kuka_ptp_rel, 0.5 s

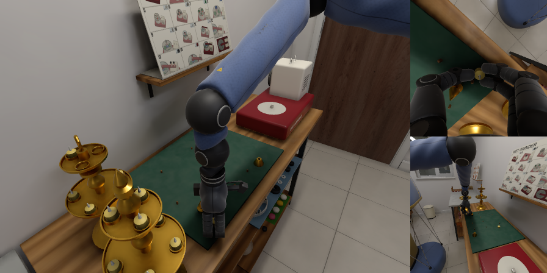R joints 99 33 -120 118 -65 -5 52, 630 -135 806, 0 0 -100, -51 86 0, 10, tips 0 -18 158, 15 14 160, -15 13 160. Torso joints 685. Base. Camera 421 186 1373, 47 -67 -57, -84 -55 -5

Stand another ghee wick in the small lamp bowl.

PTP_REL {A1 7.87, A2 -1.75, A3 3.07, A4 -2.79, A5 -3.00, A6 10.11, A7 -16.88}
GRIP(0.0)
SET_thumb({thumb_x 0.0, thumb_y 1.2, thumb_z -0.6})
